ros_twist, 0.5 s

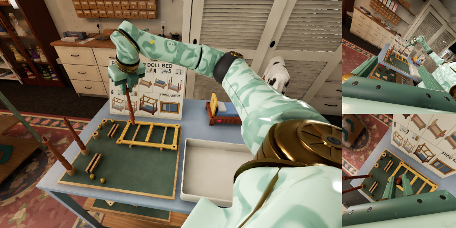R 583 -310 259, 42 -5 -91, -13 -99 -1, 18. L 353 404 369, 49 -86 -14, -78 -51 36, 110. Base. Head -48 40. Camera 130 -64 545, 51 -57 -64, -74 -67 0

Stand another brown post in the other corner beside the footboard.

right_twist: {linear: {x: -0.164, y: -0.185, z: 0.013}, angular: {x: 0.01, y: 0.00, z: -0.54}}
right_gripper: {position: 0.000}
left_twist: {linear: {x: 0.000, y: 0.000, z: 0.000}, angular: {x: 0.00, y: 0.00, z: 0.00}}
left_gripper: {position: 0.110}
cmd_vel: {linear: {x: 0.000, y: 0.000}, angular: {z: 0.000}}
head: {pan: 0.00, tilt: 0.00}
